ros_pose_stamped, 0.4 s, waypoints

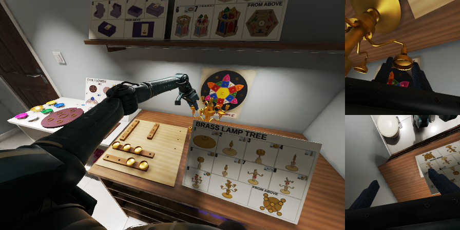R 349 -400 416, -1 0 -100, 0 100 0, 110. L 719 177 192, 42 -28 -87, 52 85 -3, 43. Base. Head 25 35. Camera 109 37 557, 74 35 -57, 42 -91 0
right_pose: {position: {x: 0.3491, y: -0.4004, z: 0.4163}, orientation: {x: 0.000, y: -1.000, z: 0.001, w: 0.007}}
right_gripper: {position: 0.1100}
left_pose: {position: {x: 0.7186, y: 0.1774, z: 0.1919}, orientation: {x: 0.257, y: 0.931, z: -0.082, w: 0.246}}
left_gripper: {position: 0.0425}
base: {forward: 0.0000, left: 0.0000, turn_left: 0.000}
head: {pan: 0.437, tilt: 0.612}

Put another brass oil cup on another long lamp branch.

right_pose: {position: {x: 0.3490, y: -0.4004, z: 0.4166}, orientation: {x: 0.000, y: -1.000, z: 0.000, w: 0.000}}
left_pose: {position: {x: 0.7184, y: 0.1776, z: 0.1876}, orientation: {x: 0.257, y: 0.931, z: -0.087, w: 0.245}}
left_gripper: {position: 0.0325}
head: {pan: 0.434, tilt: 0.612}
